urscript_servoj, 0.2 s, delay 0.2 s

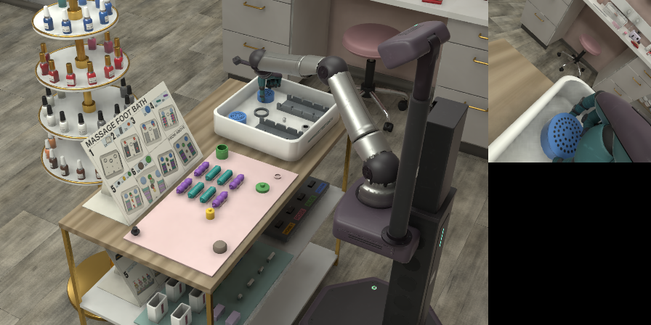R joints 31 56 18 51 -53 63 80, 665 -361 55, 0 0 -100, 13 -99 0, 39, tips 14 11 124, 17 86 126, 7 45 63, -10 43 56, -22 42 51. Torso joints 548. Base. Camera -449 1700 1474, 41 -69 -60, -86 -51 0
servoj([0.5474, 0.9849, 0.3132, 0.8894, -0.9329, 1.0951, 1.3964])
rq_move(150)
set_thumb([0.014, 0.011, 0.124])
set_index([0.017, 0.086, 0.126])
set_middle([0.007, 0.045, 0.063])
set_ring([-0.010, 0.043, 0.056])
set_little([-0.022, 0.042, 0.051])
set_torso([0.548])
set_base([0.000, 0.000, 0.0000])

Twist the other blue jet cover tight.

servoj([0.5177, 1.0213, 0.2888, 0.8109, -0.9134, 1.1882, 1.4574])
rq_move(190)
set_thumb([0.018, 0.029, 0.122])
set_index([0.016, 0.072, 0.125])
set_ring([-0.010, 0.043, 0.055])
set_little([-0.021, 0.041, 0.052])
set_base([0.000, 0.000, -0.0001])
